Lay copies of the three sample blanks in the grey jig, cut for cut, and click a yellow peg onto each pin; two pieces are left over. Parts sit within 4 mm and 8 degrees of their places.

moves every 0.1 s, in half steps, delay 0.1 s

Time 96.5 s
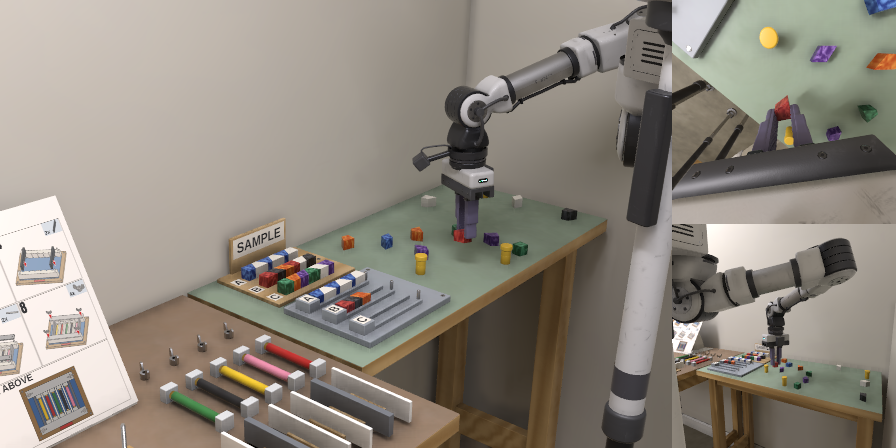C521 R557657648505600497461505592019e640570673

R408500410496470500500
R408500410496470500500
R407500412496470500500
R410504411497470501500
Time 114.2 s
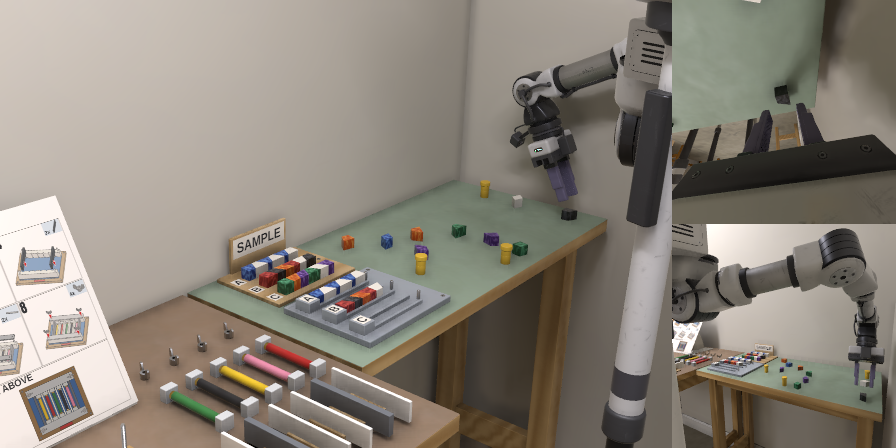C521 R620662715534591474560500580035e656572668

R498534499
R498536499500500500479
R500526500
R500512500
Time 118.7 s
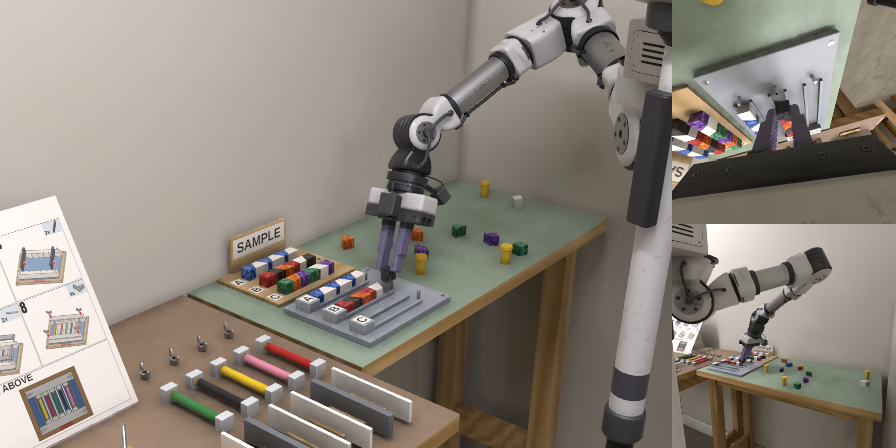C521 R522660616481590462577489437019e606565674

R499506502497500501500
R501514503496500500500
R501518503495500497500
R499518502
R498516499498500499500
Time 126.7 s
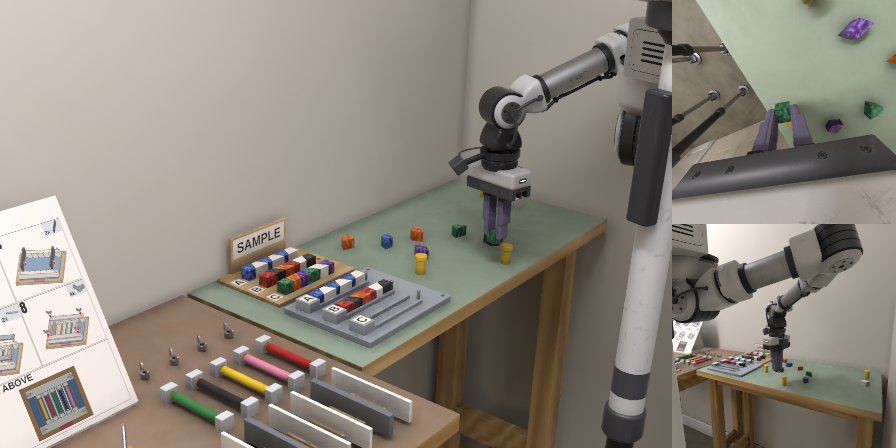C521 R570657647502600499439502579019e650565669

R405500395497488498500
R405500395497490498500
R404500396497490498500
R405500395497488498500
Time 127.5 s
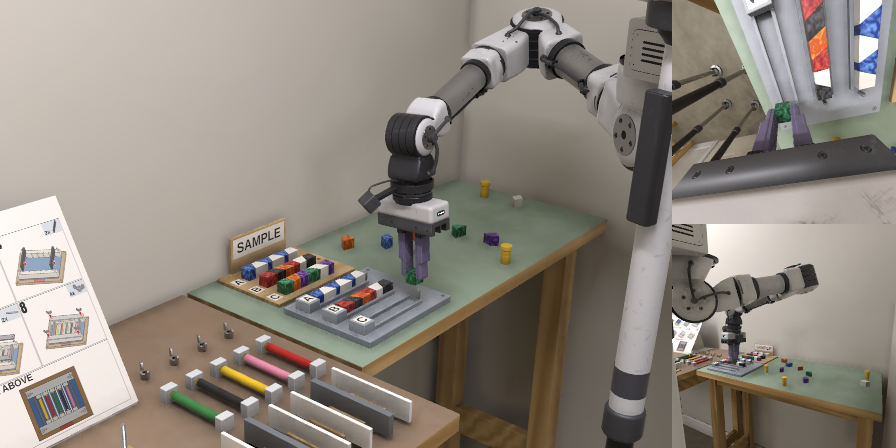C521 R531658603507600495427509568019e584573671

R438512431498492499500
R459510454
R475510475499498502500
R489506491
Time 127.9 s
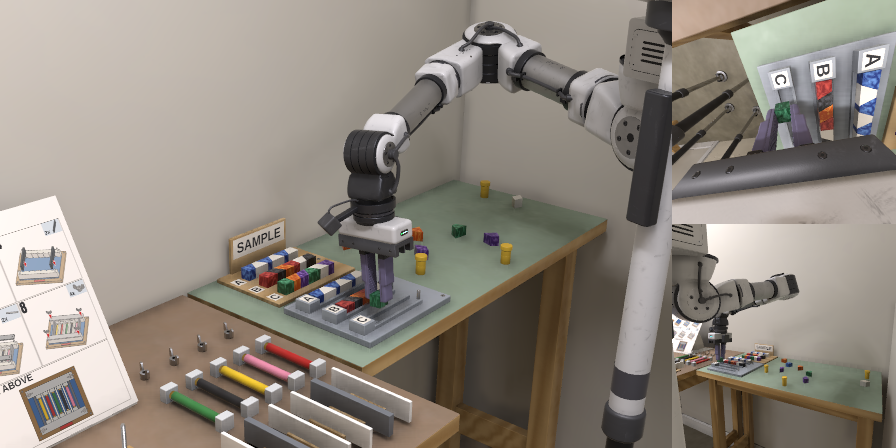C521 R517660587509599494424511564019e565577661

hold
R500502500
hold
hold
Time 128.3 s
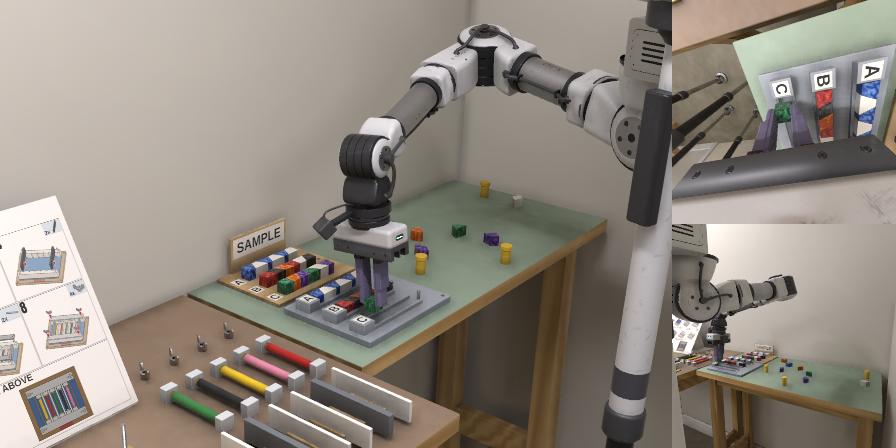C521 R516661586508599494424510564019e564578660

hold
R499506502501498498500
R500512500501498494500
R500516500499498493500
R500518500498498495500
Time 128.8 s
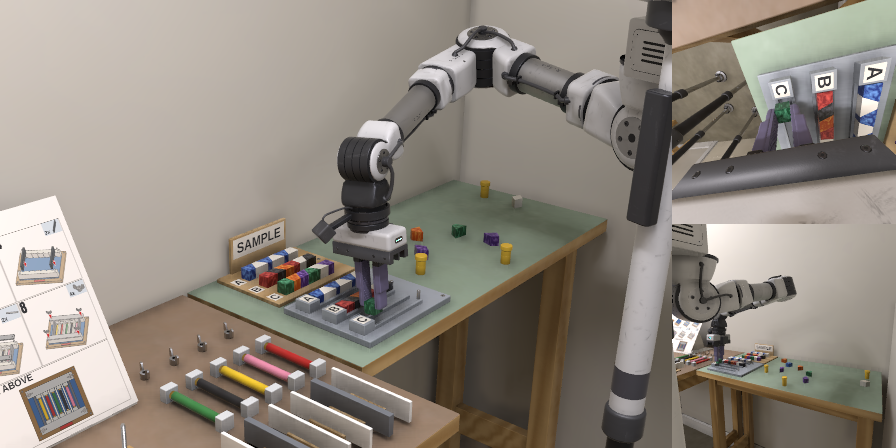C521 R516662586510599494423511563019e563579659

R500516500
R498512499
R495508502
R494504503503500502500
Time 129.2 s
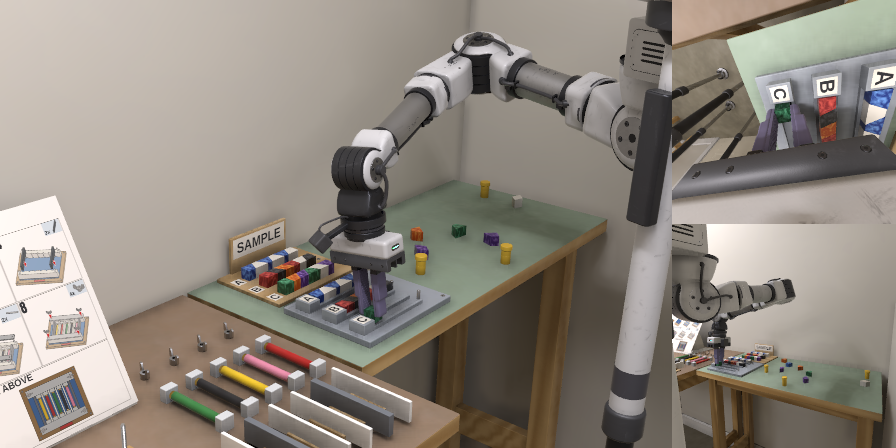C521 R516665586512599494423514562019e562581659

R495504502509500509500
R496506495512500516500
R496506495512500516500
R497504496508500511500
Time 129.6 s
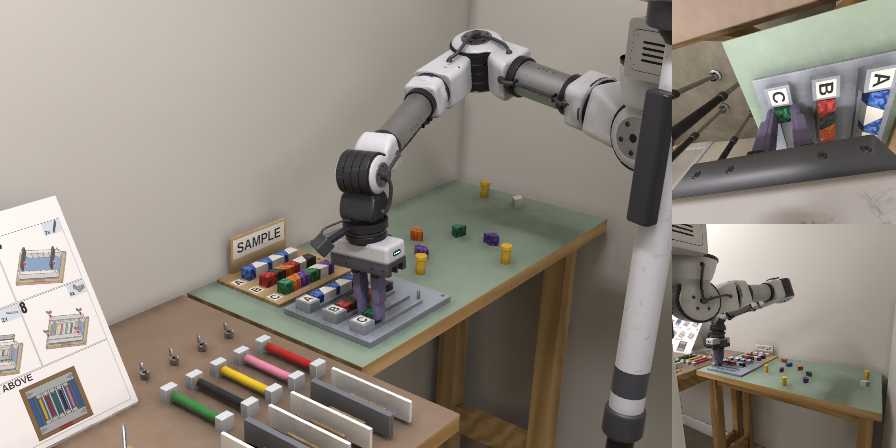C521 R515666586509600497423508563019e560579657

R497502496503500506500
hold
hold
R500500500500500500500
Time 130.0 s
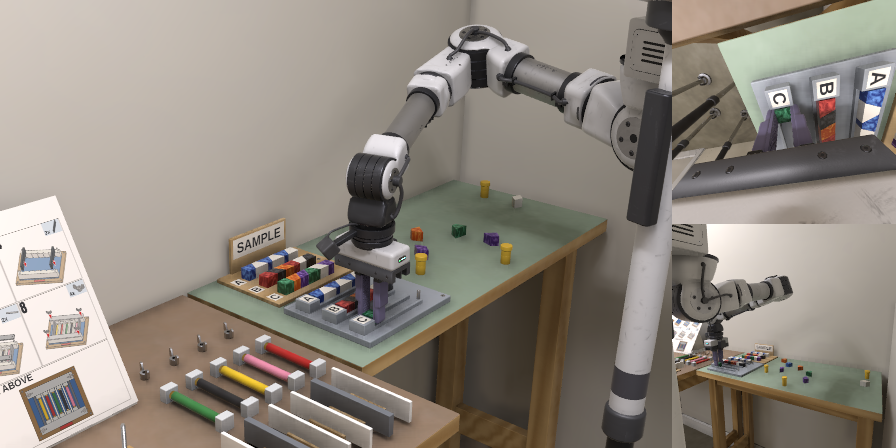C521 R515667586502600503422500563019e559578656

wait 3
R498500499500500500516
hold
R499500497499500502500
hold
hold
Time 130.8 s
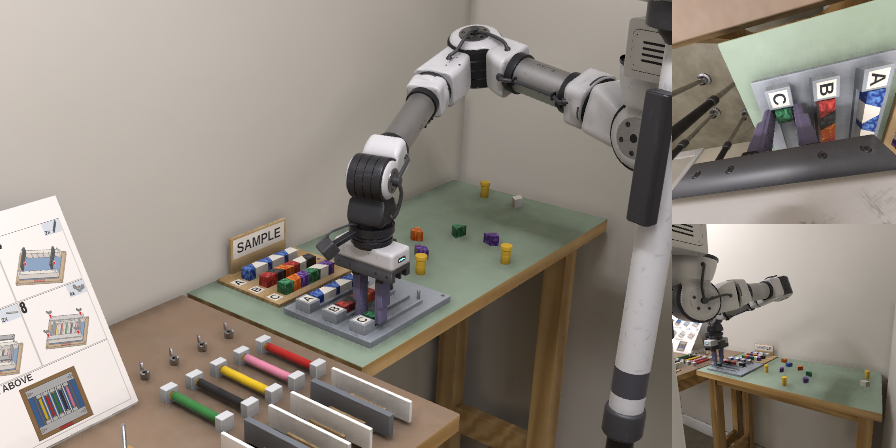C521 R515667585502600503423500563034e559578656

hold
R500494500
R500486500
R498478503500504500500
R500474509500508500500
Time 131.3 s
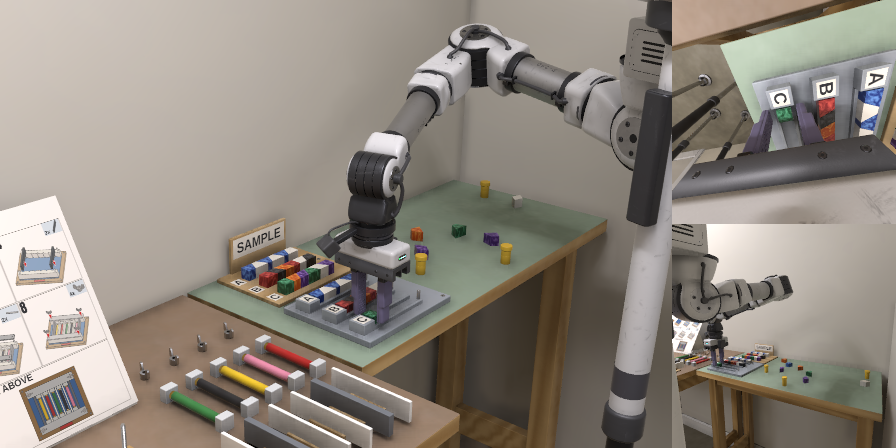C521 R515666585502600502423500563035e560577656

R498472520500522500500
R497472535502540501500
R494480552502560501500
R492488567501574503500
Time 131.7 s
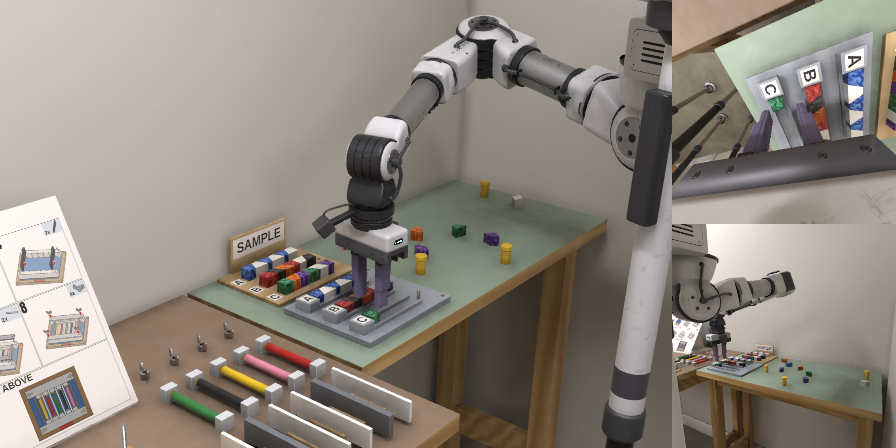C521 R515660589502600503434499575035e563573659

R490496575501582503500
R491498577501588503500
R491500577501590503500
R492500580501590503500
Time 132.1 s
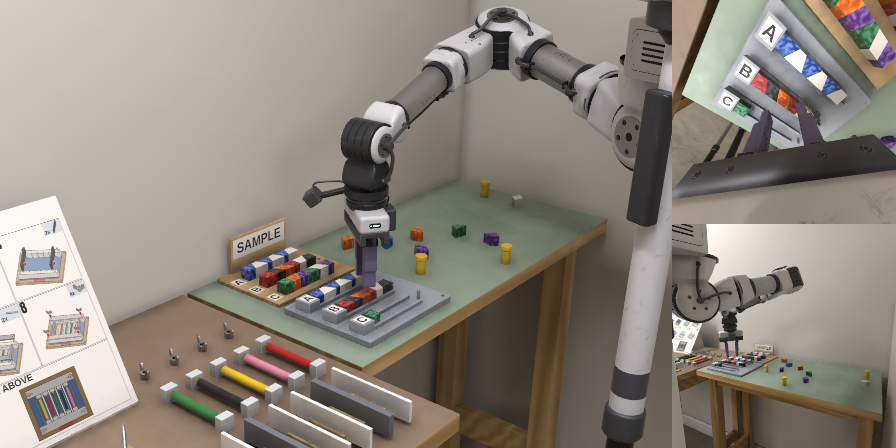C521 R513658604502600502487498599035e573571664

R492500580501588503500
R493500578501588503500
R491500577501590503500
R490500579502590501500
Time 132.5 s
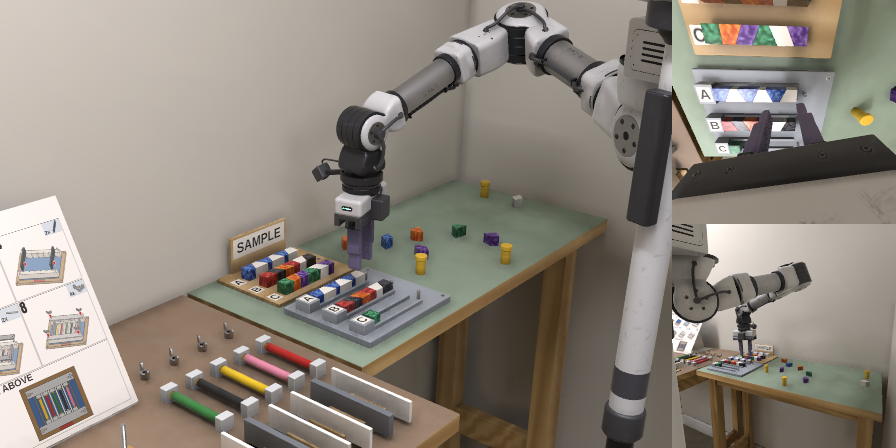C521 R511658621501600501550498587035e581569668

R492500580500588500500
R493500578501588503500
R493500578501590503500
R491500577501590503500
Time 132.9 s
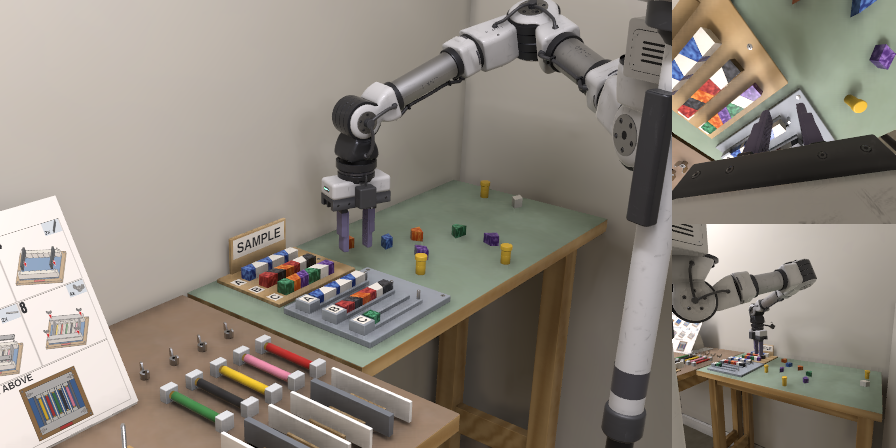C521 R509658638501600501592499538035e587568670

R490502579502590501500
R490502579500588500500
R491504577499586502500
R493508574501584503500
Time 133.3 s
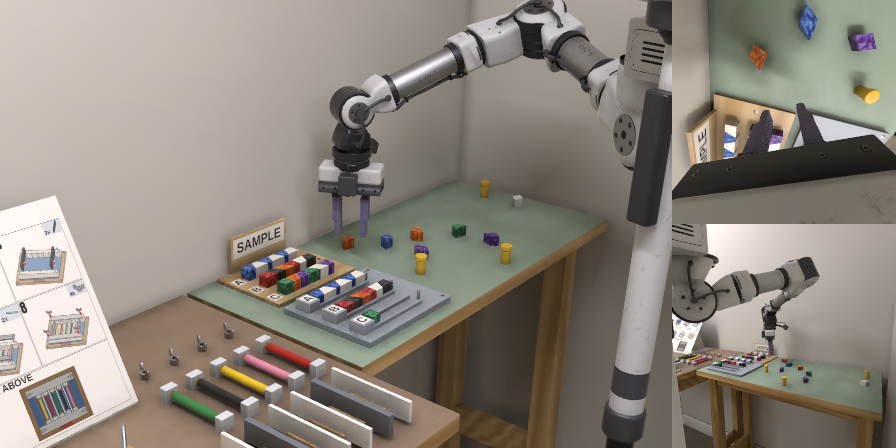C521 R507659652501600501598499481035e590568671

R493512565502574501500
R494514552500560500500
R495512534500540500500
R498510520500522500500
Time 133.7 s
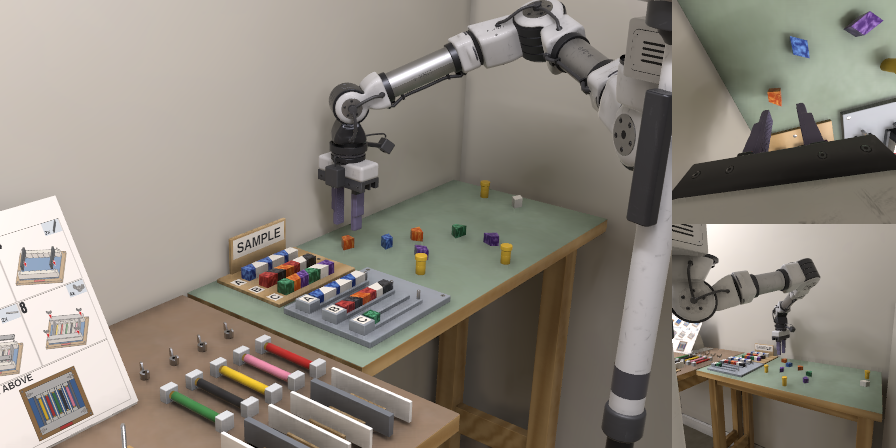C521 R506661668500600500569500427035e590569672

R500506509
R499504502502502501500
hold
R500500500500500500500
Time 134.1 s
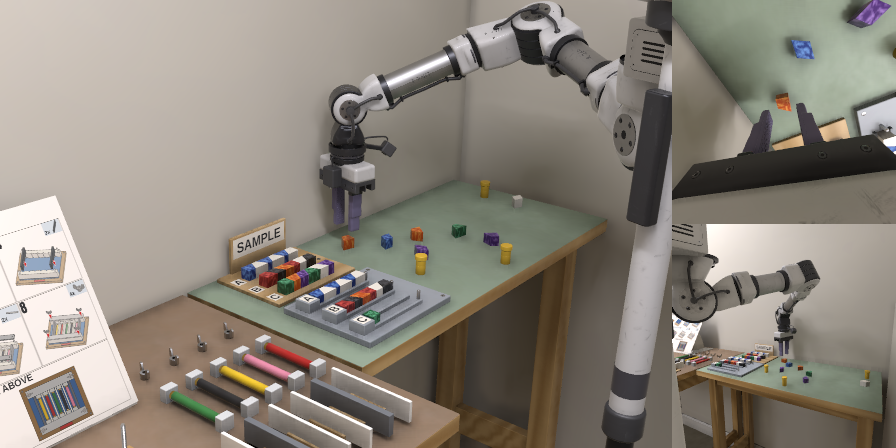C521 R505662671500600500561499421035e590570672

hold
hold
hold
R500512500
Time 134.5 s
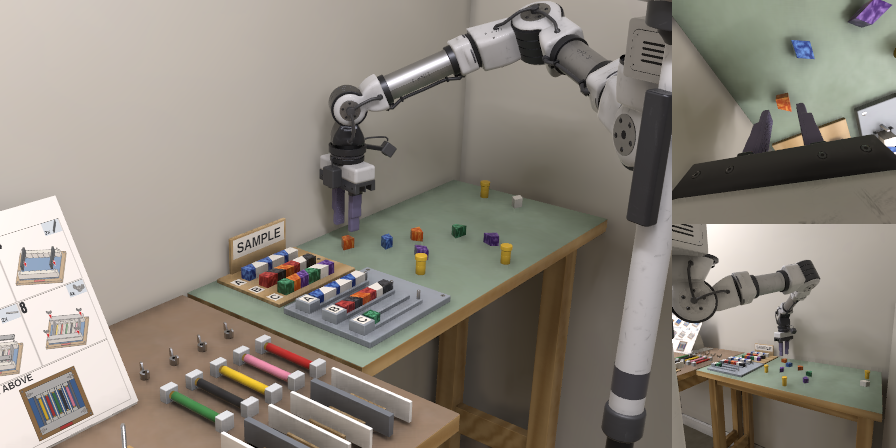C521 R505662671500600500561500421035e590570672

R500524500
R500532500500502500500
R500532500500502500479
R500524500
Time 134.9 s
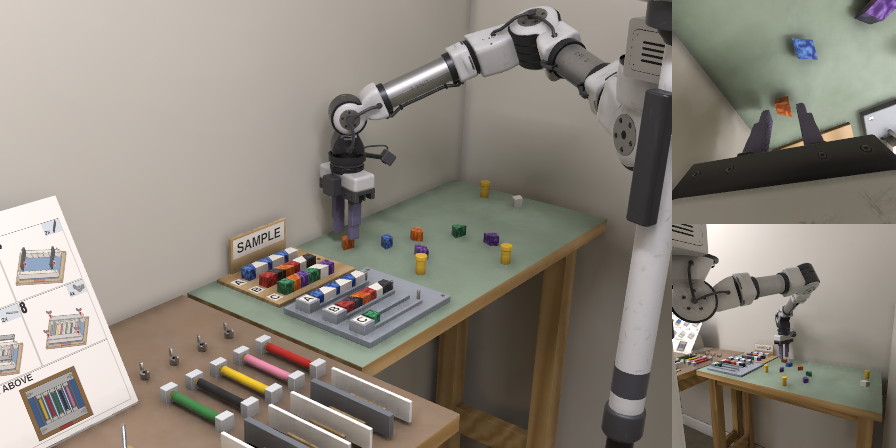C521 R505667671500600500560500420035e589572672

R500514500
hold
hold
hold
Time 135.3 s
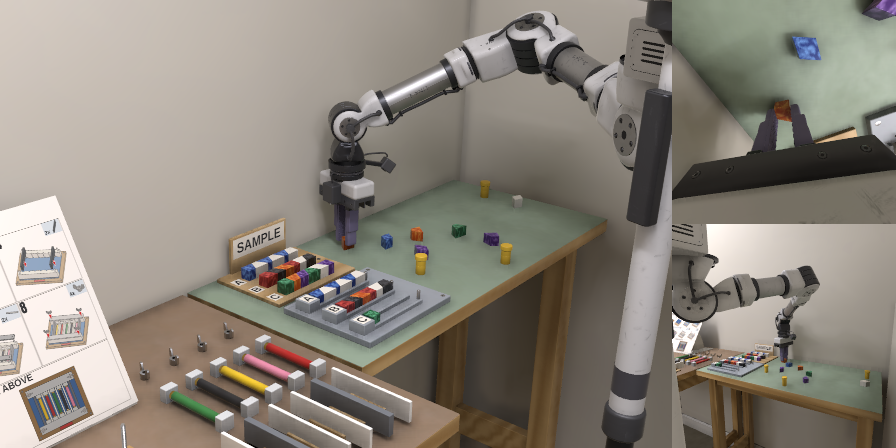C521 R505670671500600500560500420020e588574672

hold
R500500500500500500494
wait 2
R500492500
R501480498
R502468497500496500500
R501460494500492500500
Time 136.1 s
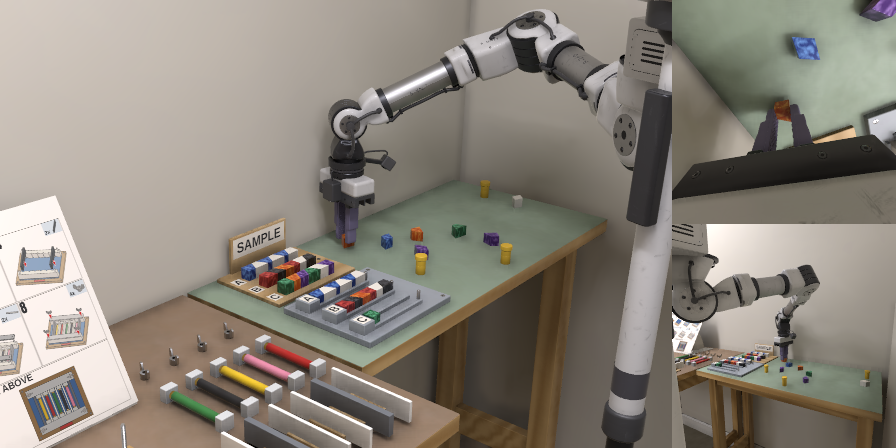C521 R505668671500600500560500420019e588573672

R504456481500478500500
R505458466498460499500
R508470449497442498500
R511482440497426498500
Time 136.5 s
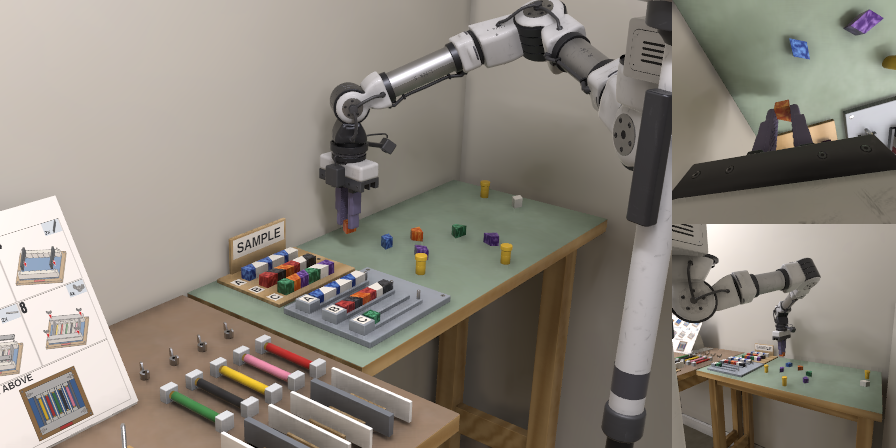C521 R506659667500600500572500431019e591568672

R511492431497416498500
R513498427497412498500
R512502424497412498500
R512500424496412500500
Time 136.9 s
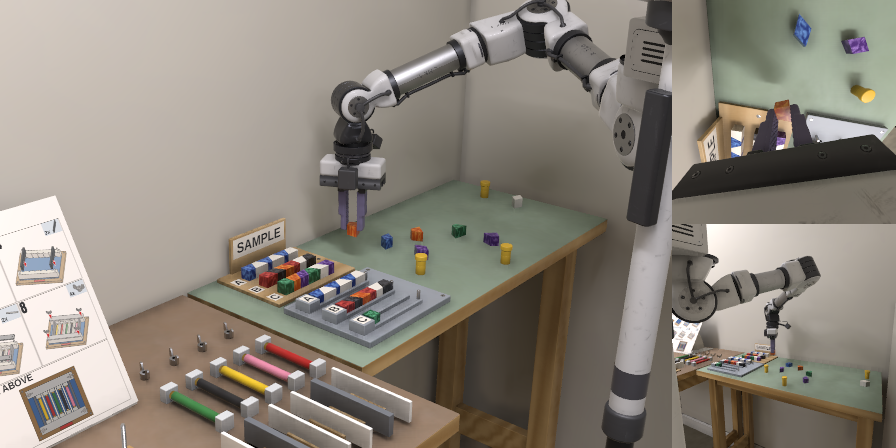C521 R509657653502600498598498483019e591567671

R512500424496410500500
R514500425496410500500
R514500425496410500500
R514500425494412499500
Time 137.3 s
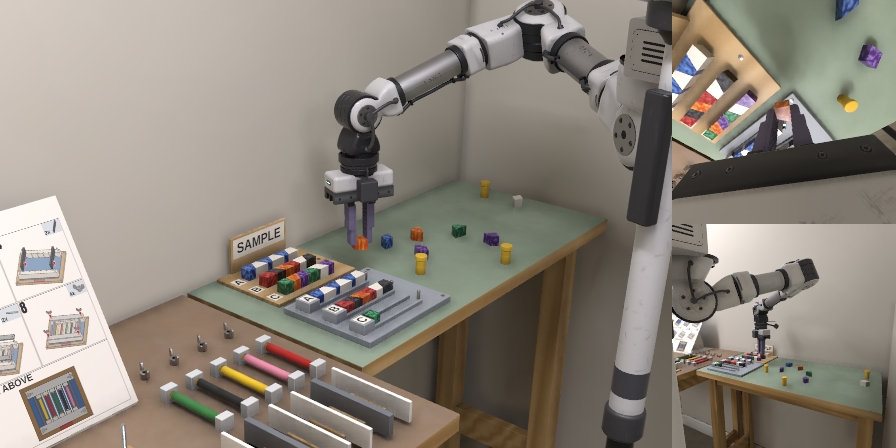C521 R511657637503600497588498547019e589569671

R512500424493412501500
R511500426493410501500
R513500427495410502500
R514500425493412501500
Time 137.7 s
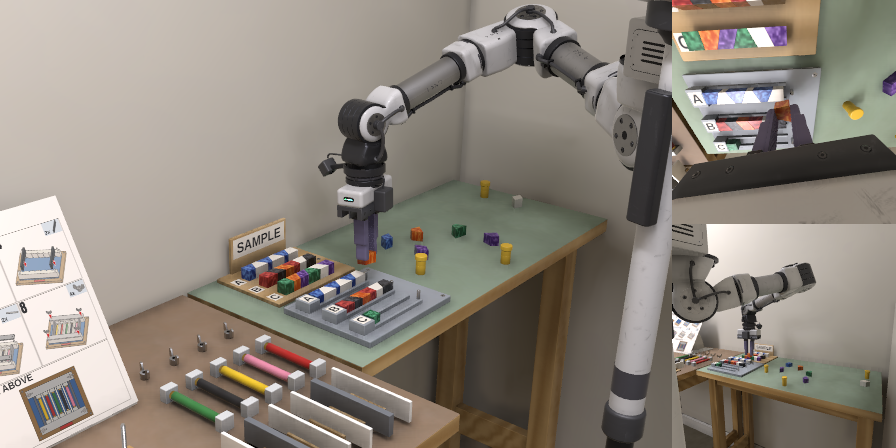C521 R514657621505600496542502591019e584571670

R512502424492412502500
R512502424492412502500
R513504427492412502500
R512506429492416502500
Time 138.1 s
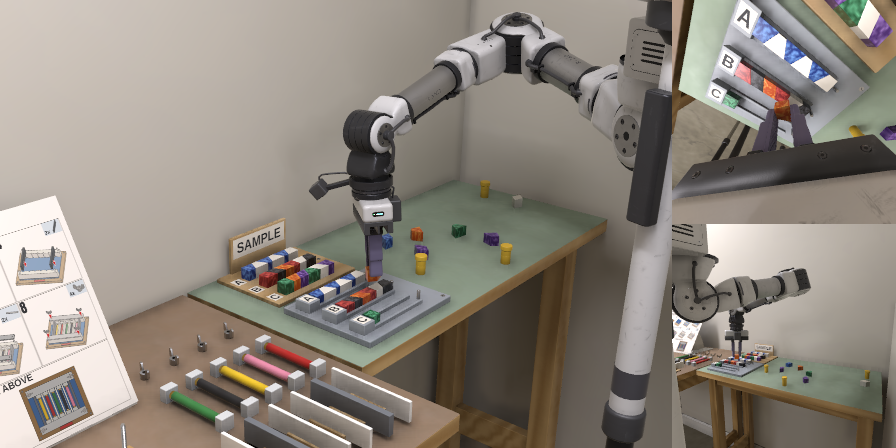C521 R517657606506600495478507597019e578574668

R511510440492428502500
R509512450495442502500
R507512467496460503500
R504508481497476501500
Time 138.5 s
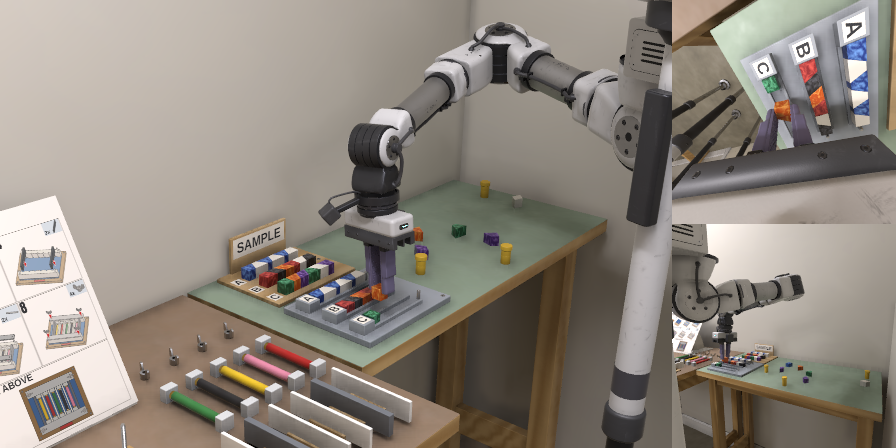C521 R520659593508599494431510572019e571578665

R501506494
hold
R500502500500500500500
hold
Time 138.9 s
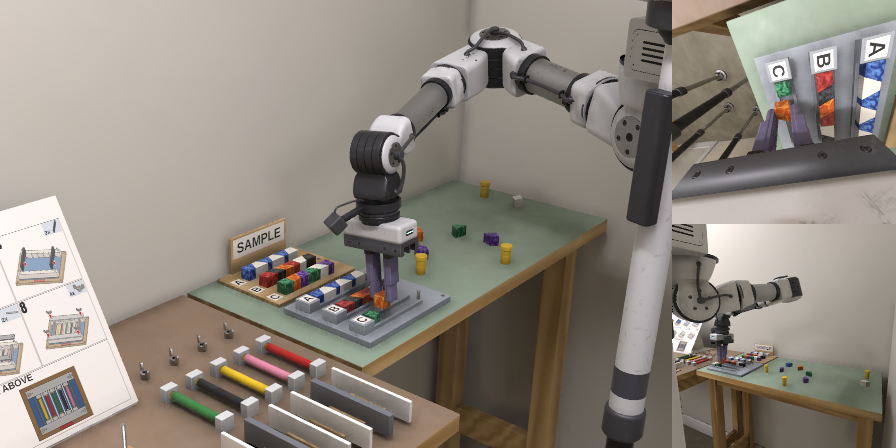C521 R520661590508599493424511564019e569580664

hold
R500506500498500499500
R499514502496500500500
R499518502495500497500
R499520502495500497500
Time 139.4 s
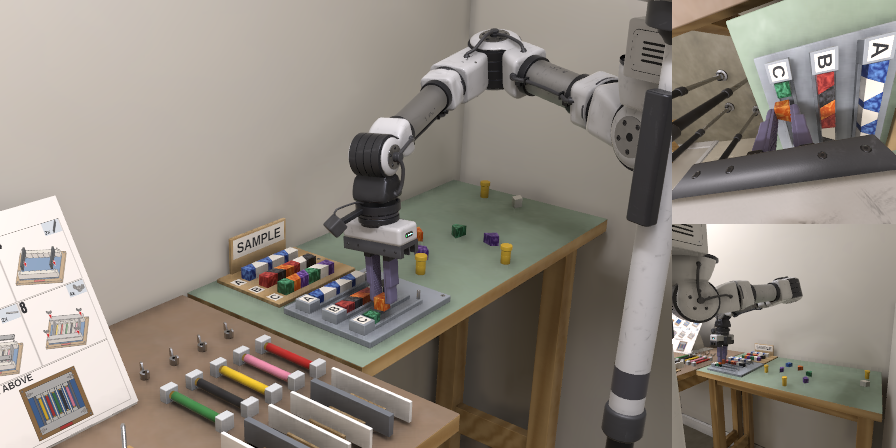C521 R520662590509599492424512563019e569581664

R499516502
R497512501
R495506502
R494504503503500502500
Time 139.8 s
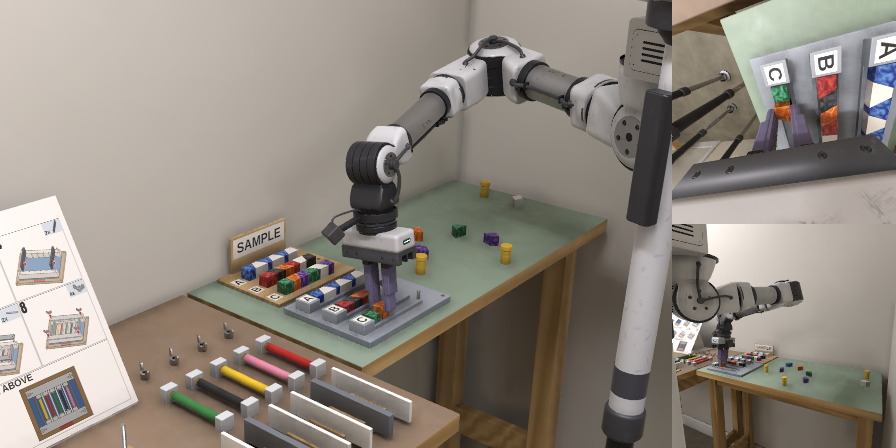C521 R520665591510599490424514563019e569584664

R494506499509500509500
R496506495512500516500
R498506495512500516500
R500504496508500511500
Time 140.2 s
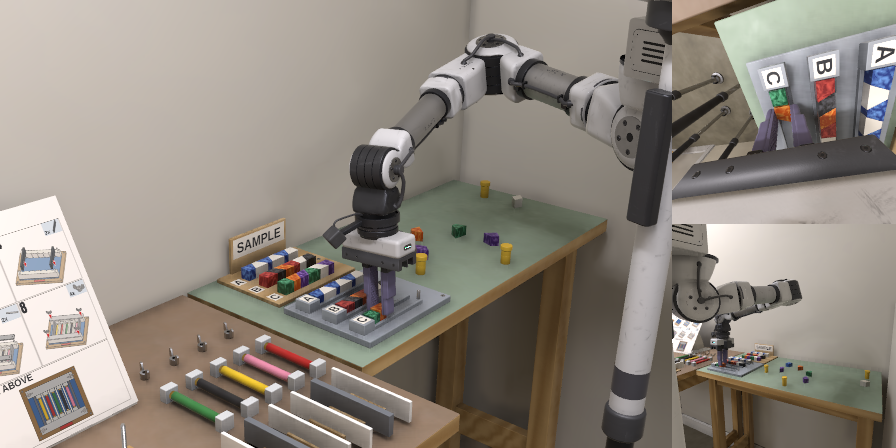C521 R519666590504600495423507564019e568582663

R500502496504500505500
R499500497
hold
hold
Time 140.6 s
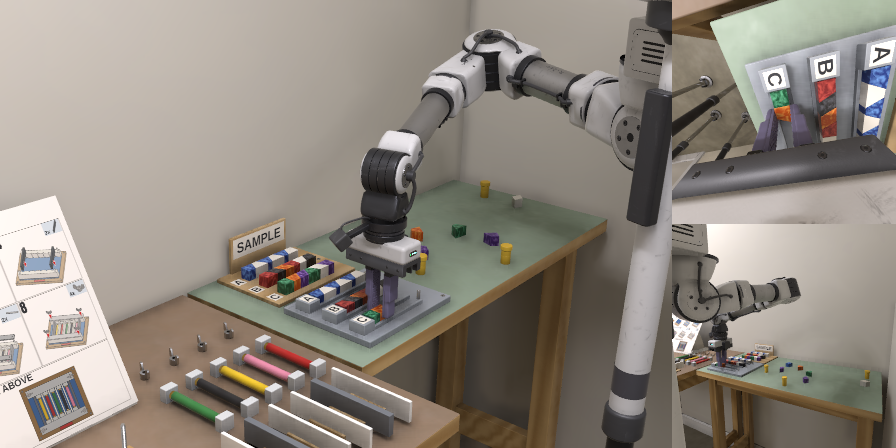C521 R519667590500600499423500564019e567580662

R499500497499500502516
hold
hold
R500500500498500499500
R500500500
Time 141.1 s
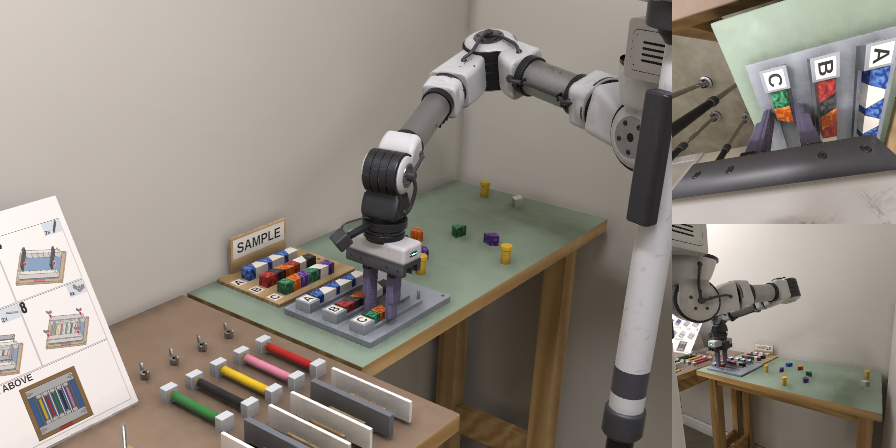C521 R519667590499600499423500564035e567580662

hold
hold
hold
R500494500
R502486501
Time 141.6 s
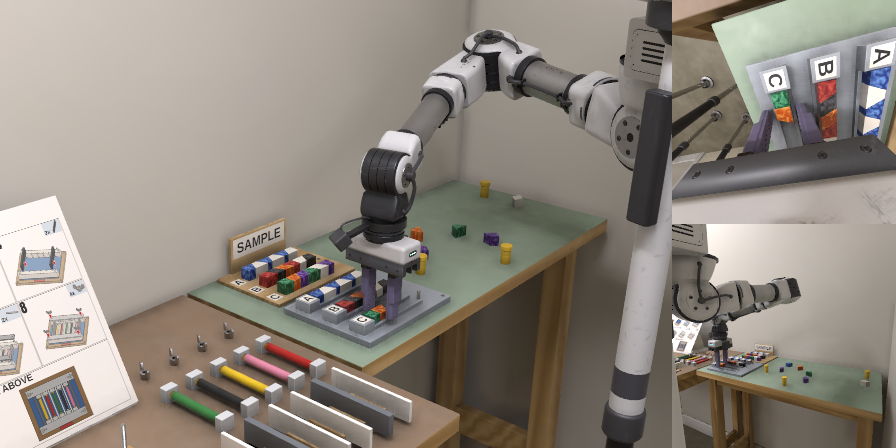C521 R519667590499600498423501564035e567581663

R502478505500498500500
R504474514500496500500
R511472534500488500500
R516472557500480500500
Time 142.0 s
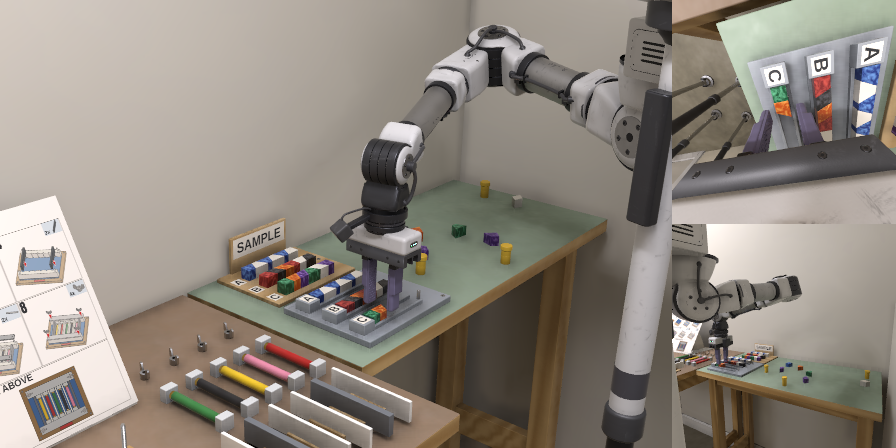C521 R519663591499600498422500563035e569578664

R525480587503472499500
R534488608503464499500
R537494622500460500500
R539498627500458500500
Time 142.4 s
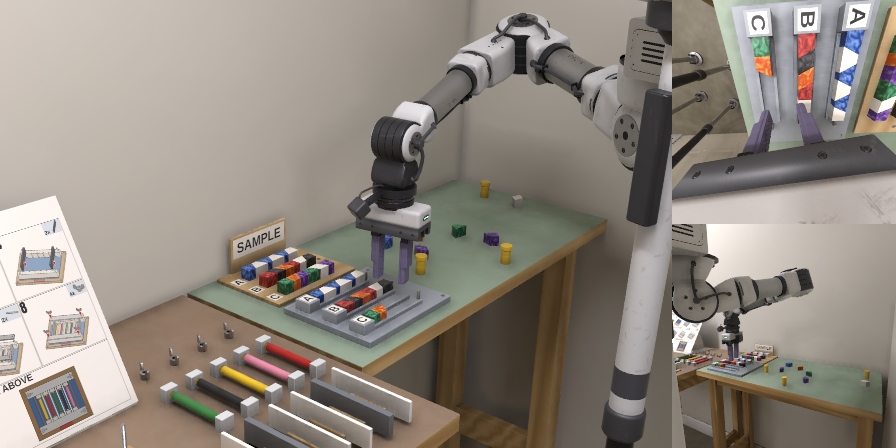C521 R524658608499600499411500546035e585574671

R538502629501456498500
R538504629503456499500
R539506627503456499500
R539508623501458498500
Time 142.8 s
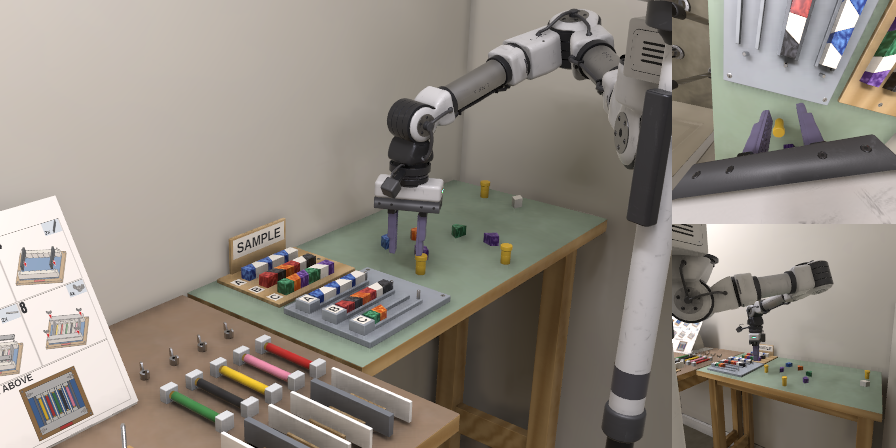C521 R531658631500600499402500521035e609573677

R533512605501464498500
R526514585501470498500
R516512557502480501500
R509510533502488501500
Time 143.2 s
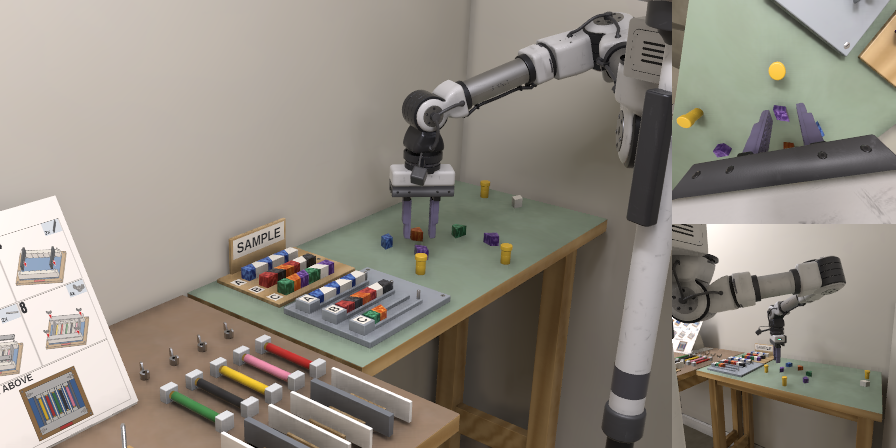C521 R539661657500600499400500490035e623575677

R504508514
R502504505
hold
R500500500
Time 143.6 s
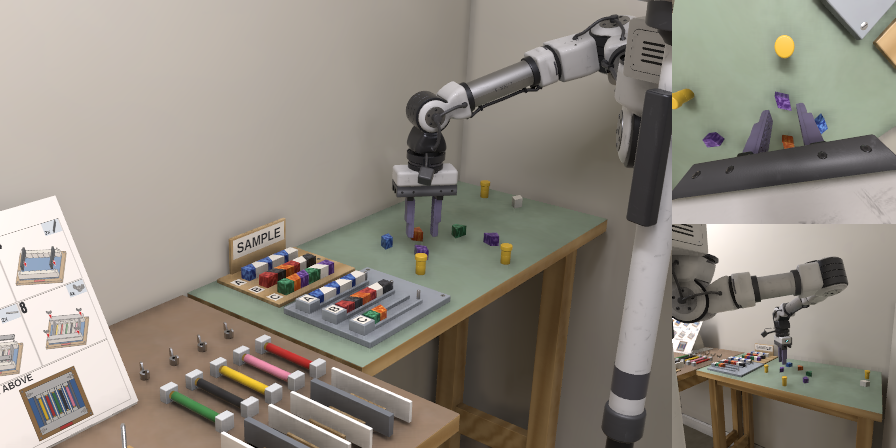C521 R540662662500600500401500485035e626576677

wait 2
R500512500
R500522500
R499532502
R497534501500500500479
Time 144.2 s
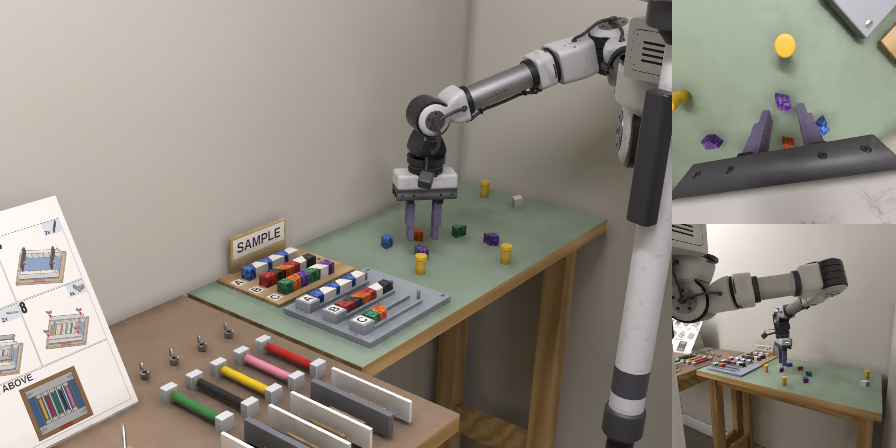C521 R540665662500600500401500485035e625577677

R500524500
R500512500
hold
hold
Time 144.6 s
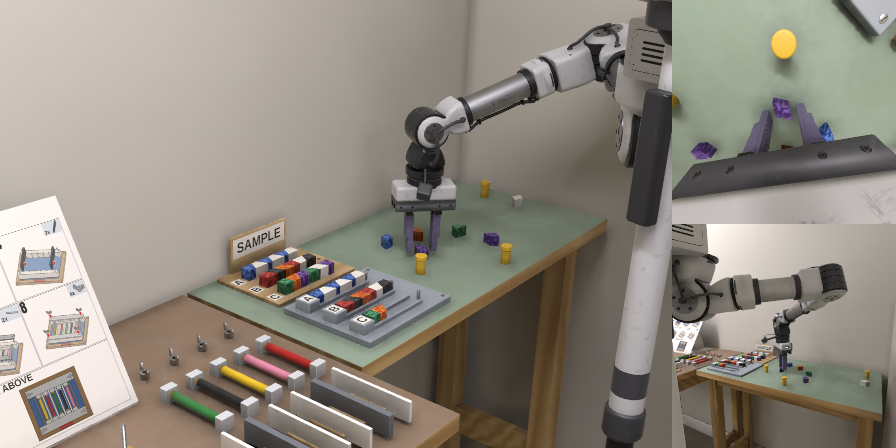C521 R540670662500600500401500485034e624580678

hold
hold
R500500500500502500494
hold
hold
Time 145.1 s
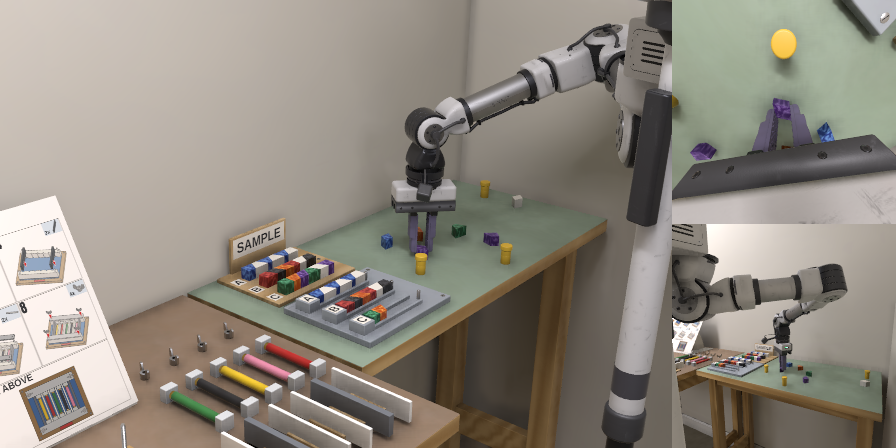C521 R540670662500600500401500486019e624580678

R500492500
R500482500
R500468496
R498458487498504499500
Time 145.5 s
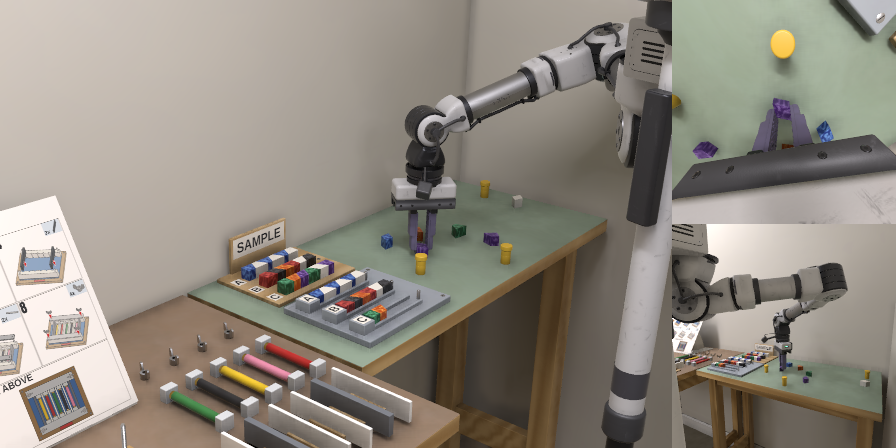C521 R540669662500600500401500486019e624579678

R492456468498512499500
R485460446499518497500
R479470419497528496500
R473482400497536496500
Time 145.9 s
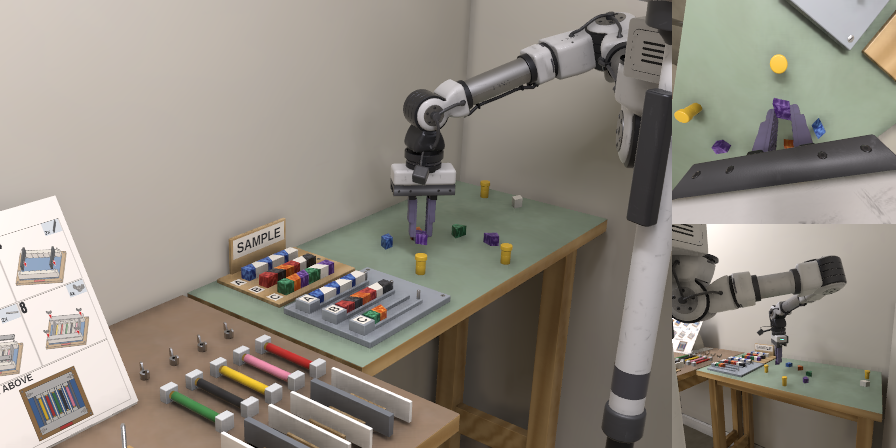C521 R539660656501600500400501493019e622574677

R471492388497540496500
R471498380497542496500
R470500378497544494500
R469502379497544494500
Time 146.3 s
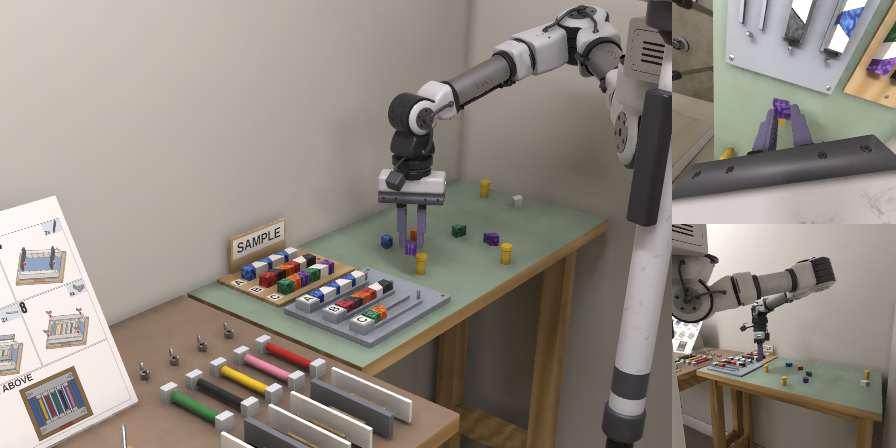C521 R533657633503600498402504522019e607572676

R470504382498544495500
R472506386498542495500
R476510400499536497500
R479512419499528497500
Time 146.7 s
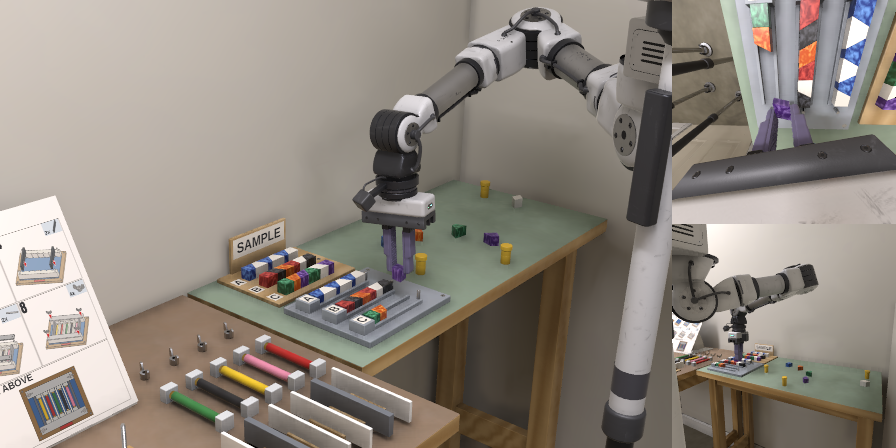C521 R527658608507600495414509551019e585573671

R486510447499520497500
R492508470498512499500
R498506487
hold
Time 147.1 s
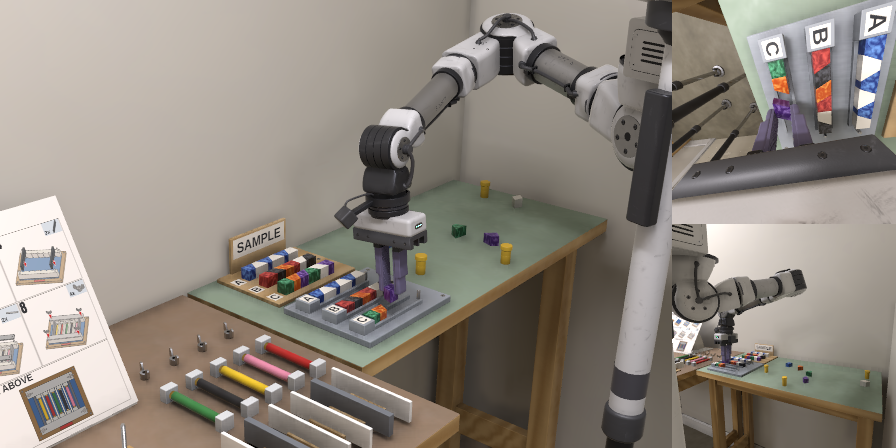C521 R524660595508599494423510563019e574574666

R500502500500500500500
hold
hold
hold
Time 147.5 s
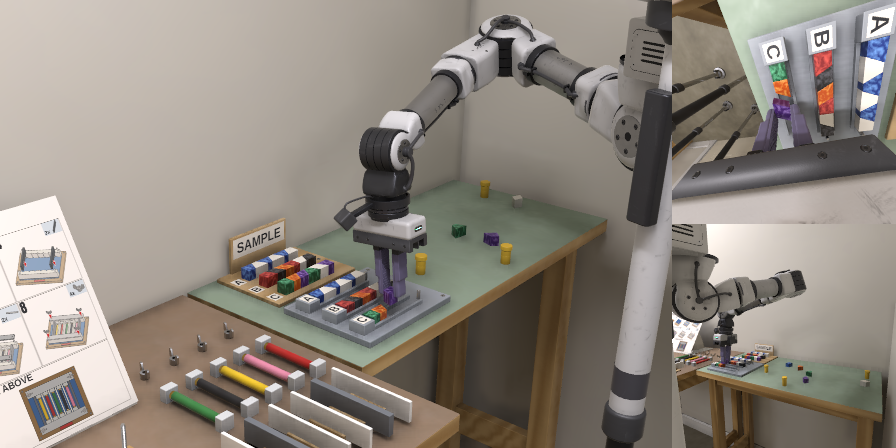C521 R523661595508599493424510564019e574575666

R500506500498500499500
R499512502497500496500
R501518503497500496500
R501518503497498496500
R500516500
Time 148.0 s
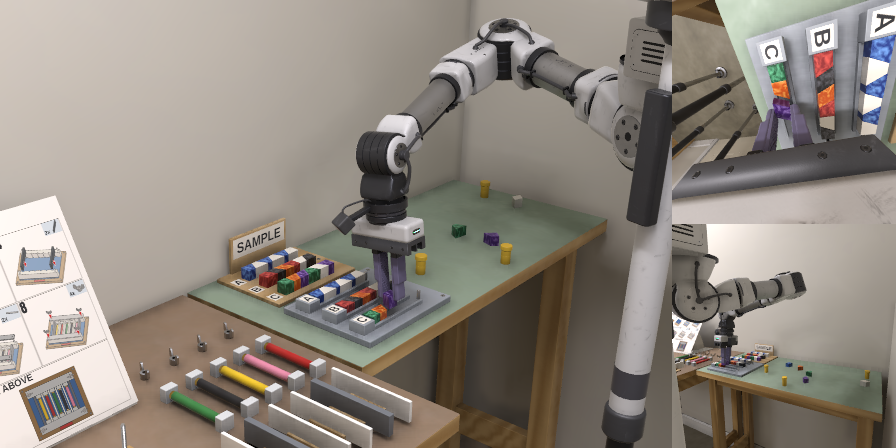C521 R523663595510599492424513564019e573577666

R497512501498500499500
R495508502
R494504503503500504500
R494504499509500509500
